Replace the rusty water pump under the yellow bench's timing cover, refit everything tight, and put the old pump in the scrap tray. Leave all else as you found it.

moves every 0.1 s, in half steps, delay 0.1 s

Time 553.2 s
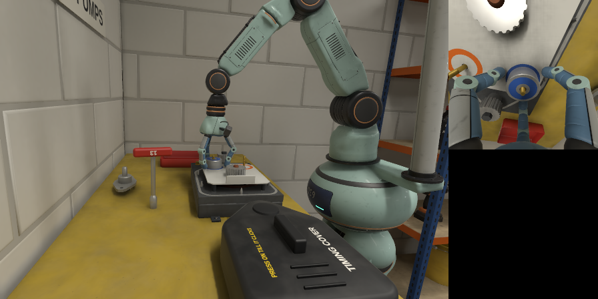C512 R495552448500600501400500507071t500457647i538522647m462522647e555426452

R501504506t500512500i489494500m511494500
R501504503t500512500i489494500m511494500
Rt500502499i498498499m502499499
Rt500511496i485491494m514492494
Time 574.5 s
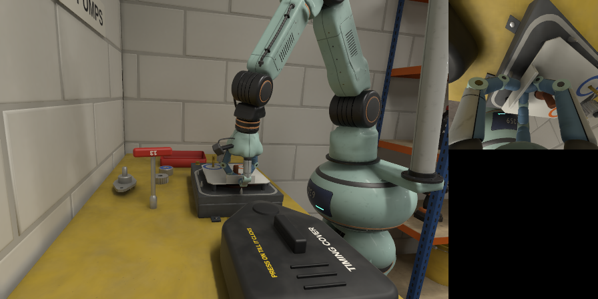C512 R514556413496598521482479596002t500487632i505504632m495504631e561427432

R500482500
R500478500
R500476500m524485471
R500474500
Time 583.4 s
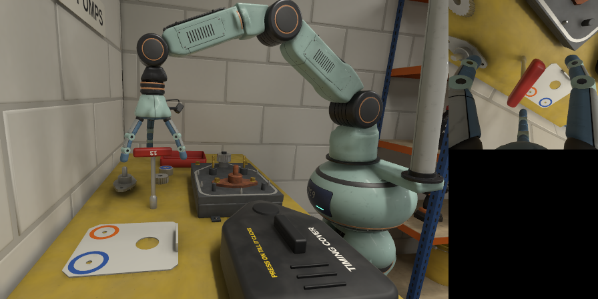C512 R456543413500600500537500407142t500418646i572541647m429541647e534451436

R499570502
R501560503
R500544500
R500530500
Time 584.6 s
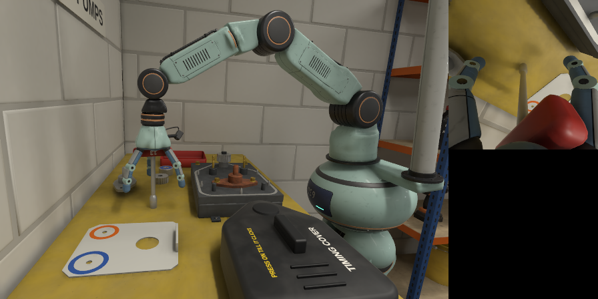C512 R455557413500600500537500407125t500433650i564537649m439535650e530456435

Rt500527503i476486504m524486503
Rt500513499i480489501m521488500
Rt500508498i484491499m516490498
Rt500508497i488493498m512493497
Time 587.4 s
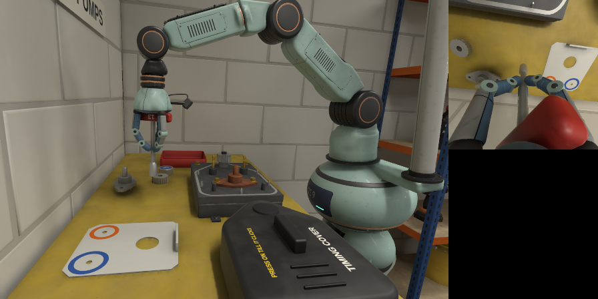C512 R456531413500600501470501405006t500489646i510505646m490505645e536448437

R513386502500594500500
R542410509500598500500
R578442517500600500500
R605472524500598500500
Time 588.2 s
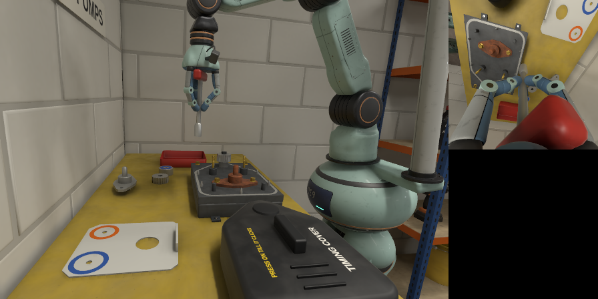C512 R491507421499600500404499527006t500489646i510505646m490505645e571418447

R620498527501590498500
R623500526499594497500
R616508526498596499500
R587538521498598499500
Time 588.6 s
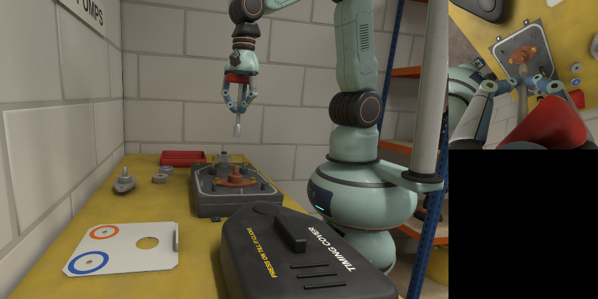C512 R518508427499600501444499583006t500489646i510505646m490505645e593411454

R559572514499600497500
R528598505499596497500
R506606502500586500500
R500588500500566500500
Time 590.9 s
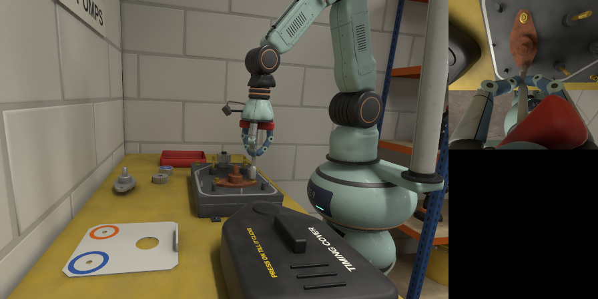C512 R525537428500600501533499594006t500489645i510505646m490505645e583414451

hold
hold
R498500499t499517490i478486483m519489487
R500502500
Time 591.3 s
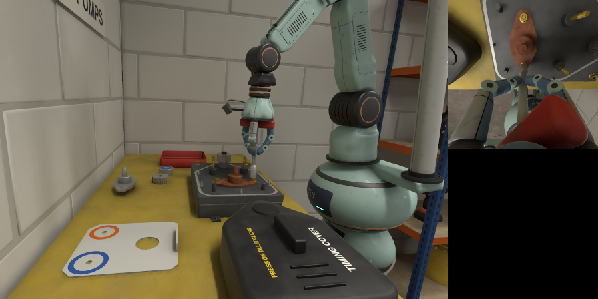C512 R525537429500600501533500594006t500489646i510505646m490505645e583414451

R500506500
R500508500t499517490
R500508500t499517490
R500506500t499516490m519488487
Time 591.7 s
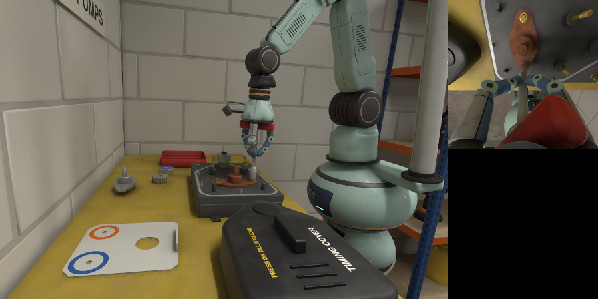C512 R525538429500600501533499594006t500489645i509505646m490505645e582414450

Rt499516490
Rt499516490
Rt499516490
Rt499516490
R498500499500492500500t499516490
R500500500500452500500t499516490
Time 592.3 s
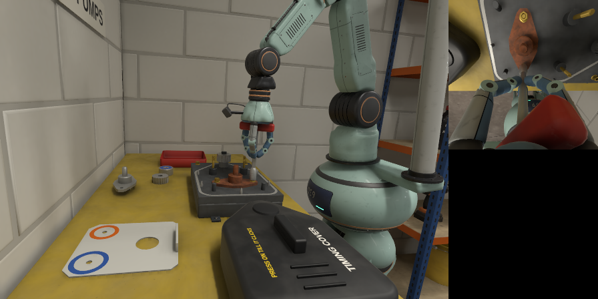C512 R525539429500600501533499595006t500489645i509505646m490505645e582414450

R500500500500408500500t499516491
R500500500500388500500t499516490
R500500500500386500500t498517490
R500500500500386500500t498517490
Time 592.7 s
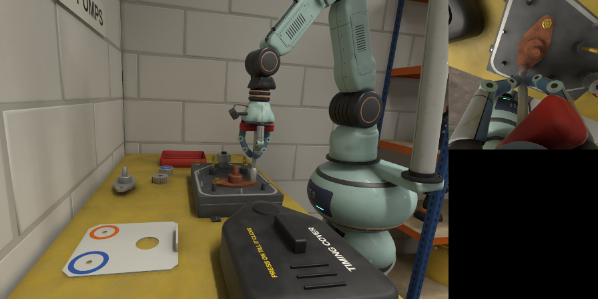C512 R525539429500600501466499594006t500489645i509505646m490505645e582414450

R499500502500386500500t498517490
R499500502500386500500t498517490
R500500500500384500500t498517490m519489487
R500500500500384500500t498517490
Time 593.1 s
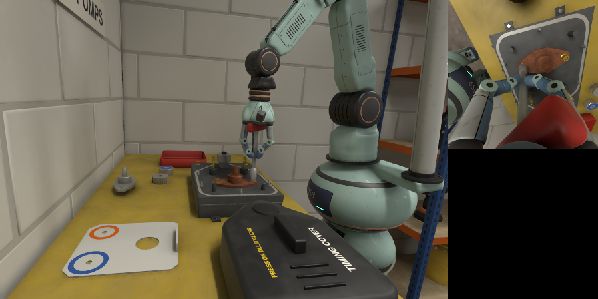C512 R525539429500600500406500535006t500489646i509505646m490505645e582414450

R499500502500384500500t498517490
R499498502500386500500t498517490
R498498499502386501500t498517490
R498500499502386501500t498517490
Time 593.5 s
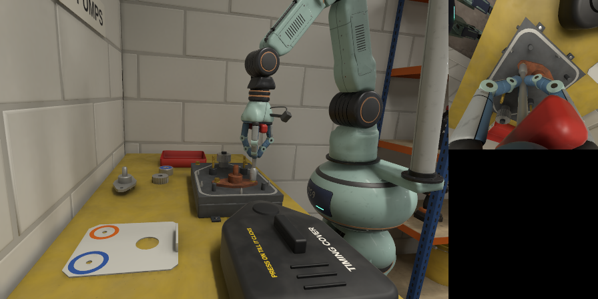C512 R525539429501600500408501460006t500489646i510505646m490505645e582414450

R499500502500386500500t498517490
R499498502500386500500t498517490
R497498501500384500500t498517490
R498498499502384501500t498517490
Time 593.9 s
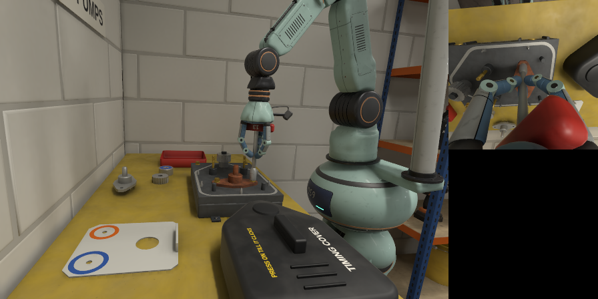C512 R525539429501600500482500402006t500489646i510504646m490505645e581414450

R498498499501386503500t498517490i478487483
R497498501499386502500t498517490
R497498501500386500500t498517490
R498500499502386501500t498517490
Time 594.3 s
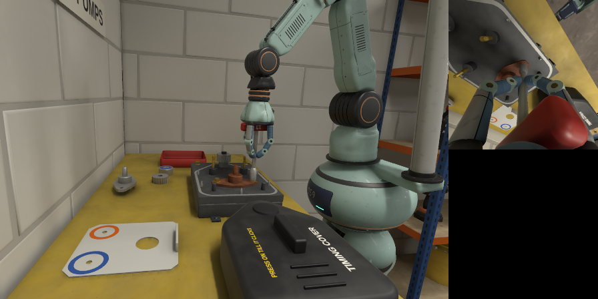C512 R525539429501600500563500423006t500489645i510505646m490505645e581414450

R498500499499386502500t498517490i478486483
R498498499499384502500t498517490
R498498499499396502500t498517490
R498492499499452502500t498517490
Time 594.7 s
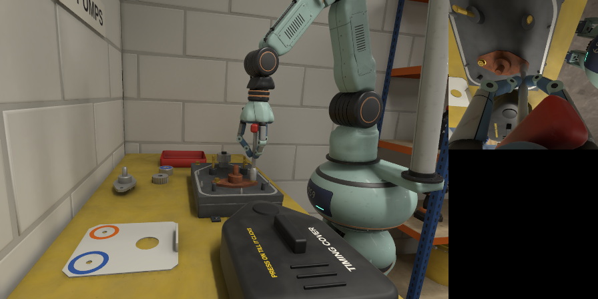C512 R525539429501600501600499498006t500489645i510505646m490505645e581414450

R500486500499510502500t498517490
R500482500501526503500t498516490
R500484500500528500500t498517490
R500492500500558500500t498517490
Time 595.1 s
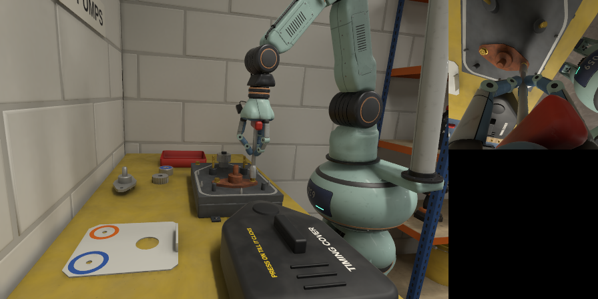C512 R525536429500600501600500498006t500489645i510505646m490505645e584413451

R500498500500594500500t498517490
R501498498500610500500t498517490
R500498500500614500500t498517490
R500498500500614500500t498517490
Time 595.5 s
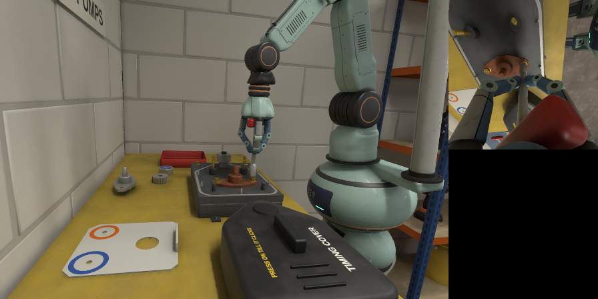C512 R525536429500600501575500434006t500489645i510505646m490505645e584413451

R500500500500614500500t498517490
R500500500500614500500t498517490m519489487
R502498501500614500500t498517490
R502498501500614500500t498517490
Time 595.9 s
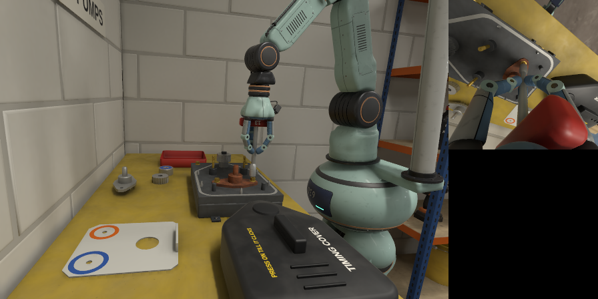C512 R525536429500600501498501400006t500489645i510505646m490505645e584413451

R500500500500612500500t498517490
R500500500500616500500t498517490
R500498500500614500500t498517490
R500498500499612502500t498517490
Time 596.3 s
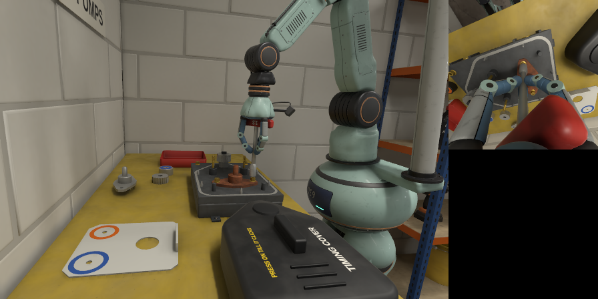C512 R525536429501600501430501428006t500489645i510505646m490505645e584413451

R500498500499614502500t498517490
R500500500500614500500t498517490i479486483
R500500500500614500500t498517490
R500498500500612500500t498517490
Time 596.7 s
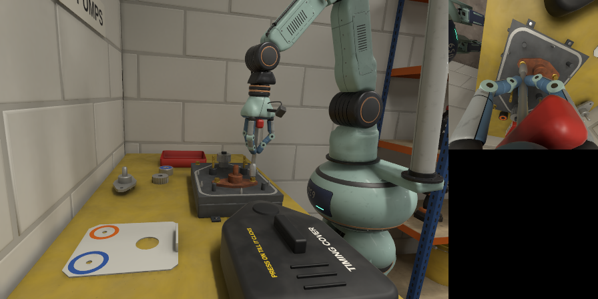C512 R525536429500600501401500517006t500489646i510505646m490505645e584413451

R502498501500614500500t498517490
R500498500500614500500t498517490
R500500500499614502500t498517490
R500500500499614502500t498517490
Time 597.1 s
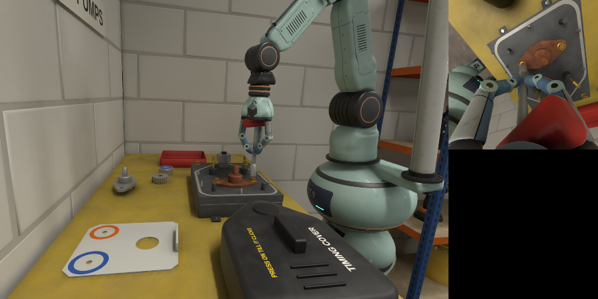C512 R525536429501600501440500580006t500489646i510505646m490505645e584413451

R500498500500616500500t498517490
R500498500500614500500t498517490
R501500498500604500500t498517490
R501500498500566500500t498517490
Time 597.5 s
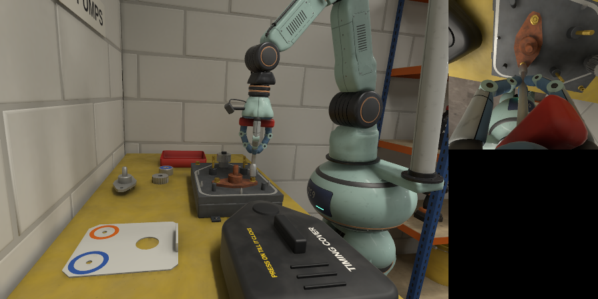C512 R525536429500600500531500595006t500489646i510505646m490505645e584413451

R500498500500524500500t498517490
Rt498517490
Rt498517490
Rt498517490
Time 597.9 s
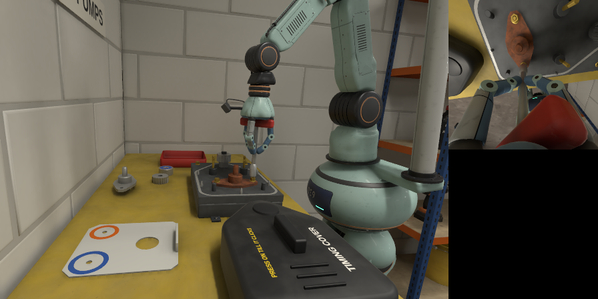C512 R525536429500600500549499587006t500489646i510505646m490505645e584413451

R502502501t498517490
R502506501t498517490
R500508500t498517490
R500508500t498517490
R500508500t498517490
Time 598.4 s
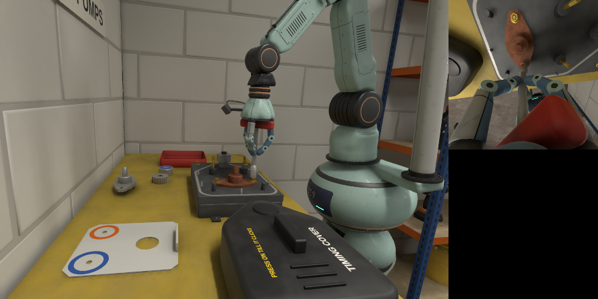C512 R525537429500600500549500587006t500489646i510505646m490505645e583414451

R500506500t498517490i479487484
Rt498517490
Rt498517490
Rt498517490
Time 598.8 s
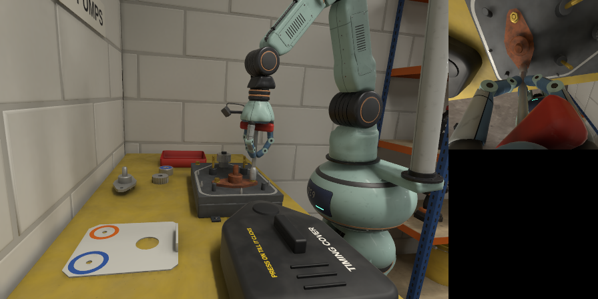C512 R525539429500600500549499587006t500489645i510505646m490505645e582414450

Rt498517490
R500500500500492500500t498517490
R500500500500454500500t498517490
R500500500500414500500t498517490m520488486
R500500500500396500500t498517490
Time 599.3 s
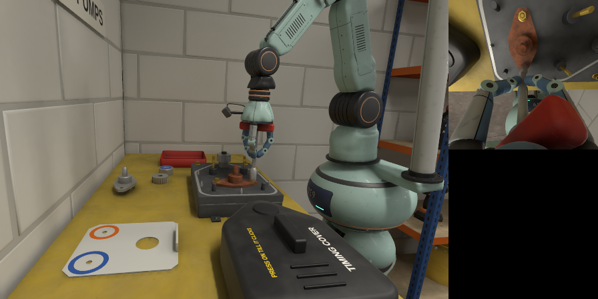C512 R525539429500600500517499598006t500489645i510505646m490505645e582414450

R500500500500390500500t497517490
R500500500500390500500t497517490
R500500500500392500500t497517490
R500500500500390500500t497517490
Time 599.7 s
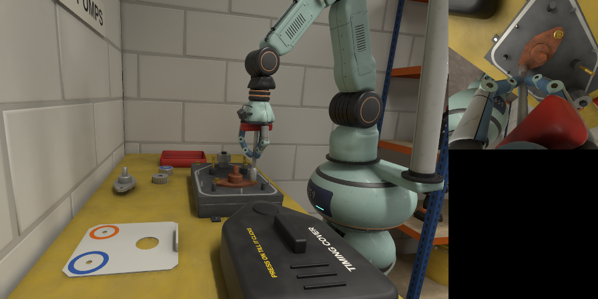C512 R525539429500600500439500580006t500489646i510505646m490505645e582414450

R502498501500390500500t497517490
R502498501500390500500t497517490
R500500500500392500500t497517490
R500500500500392500500t497517490
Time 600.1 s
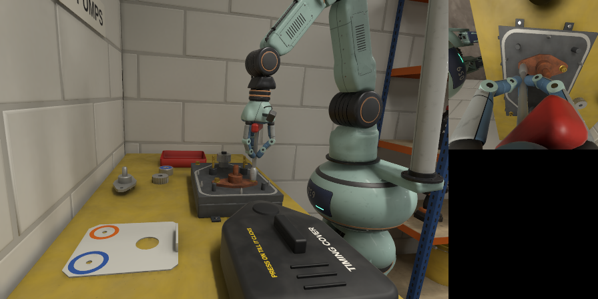C512 R526539429500600500400500508006t500489645i510505646m490505645e582414450

R499498502500390500500t497517490
R499498502500392500500t497517490
R500498500500392500500t497517490
R500498500502392501500t497517490
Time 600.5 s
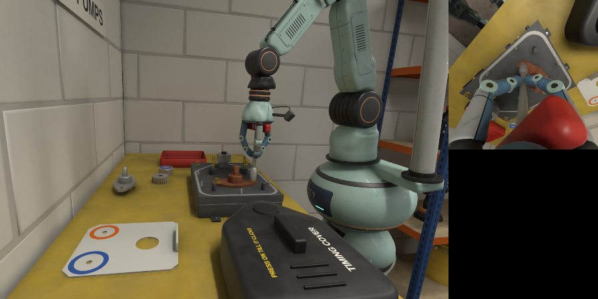C512 R525539429500600500427500432006t500489646i510505646m490505645e582414450

R500500500502390501500t497517490
R500500500500392500500t497517490
R497498501501392498500t497517490
R497498501500390500500t497517490
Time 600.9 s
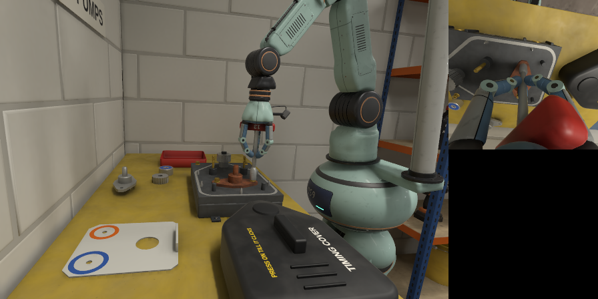C512 R525539429500600501500501400006t500489645i510505646m490505645e582414450

R500498500500390500500t497517490
R500498500502392501500t497517490
R500500500502392501500t497517490
R500498500500390500500t497517490
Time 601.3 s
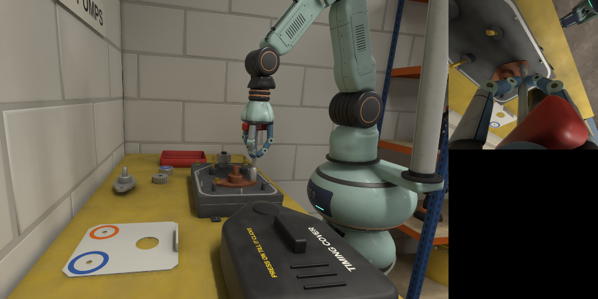C512 R525539429500600501574500433006t500489645i510505646m490505645e582414450

R500498500500390500500t497517490
R500500500500390500500t497517490
R500498500500402500500t497517490
R500492500500454500500t497517490
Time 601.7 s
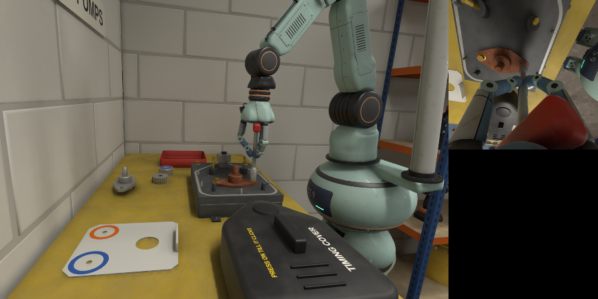C512 R525539429500600501600500507006t500489646i510505646m490505645e582414450

R500486500500510500500t497517490
R500482500500526500500t497517490
R500486500500528500500t497517490
R500492500500558500500t497517490
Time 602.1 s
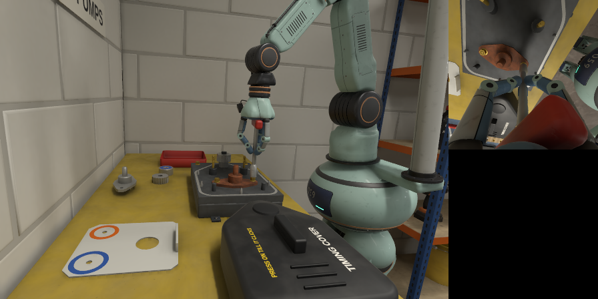C512 R525536429500600500600500494006t500489646i510505646m490505645e584413451

R500496500500592500500t497517490
R500498500500610500500t497517490
R500500500500612500500t497517490
R500500500500612500500t497517490
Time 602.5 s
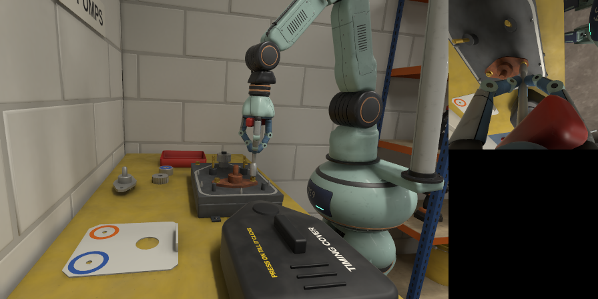C512 R525536429500600500568500427006t500489646i510505646m490505645e584413451

R500498500500614500500t497517490
R500498500500614500500t497517490
R500500500500614500500t497517490
R500500500500614500500t497517490
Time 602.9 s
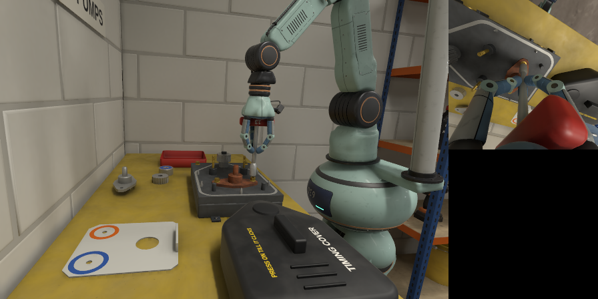C512 R525536429500600501488501401006t500489646i510505646m490505645e584413451

R500498500500614500500t497517490
R502498501500614500500t497517490
R502498501500614500500t497517490
R500500500499614502500t497517490
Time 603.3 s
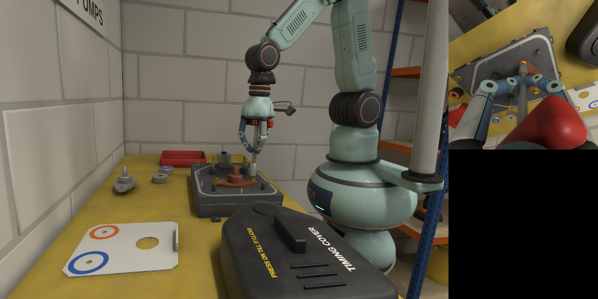C512 R525536429500600501424501436006t500489646i510505646m490505645e584413451

R500500500499614502500t497517490
R500498500500614500500t497517490
R500498500500614500500t497517490
R500500500500614500500t497517490
